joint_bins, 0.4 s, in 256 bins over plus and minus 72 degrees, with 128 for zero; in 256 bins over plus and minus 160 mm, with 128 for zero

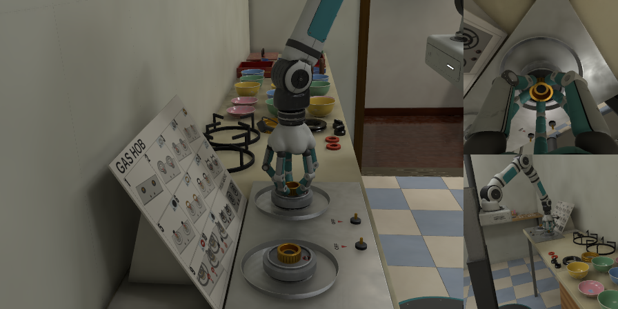R joints -28 49 103 -1 28 -142, 518 243 57, 0 0 -100, -99 16 0, 37, tips 0 -25 146, 25 -9 147, 17 21 146, -16 22 146, -24 -8 146. Torso joints 840. Base. Camera 505 1265 521, 13 -93 -35, -99 -13 -4

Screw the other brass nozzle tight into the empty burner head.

128 128 128 129 128 208 35 128 131 127 124 130 126 125 126 126 130 125 126 131 129 126 128 128 128 128
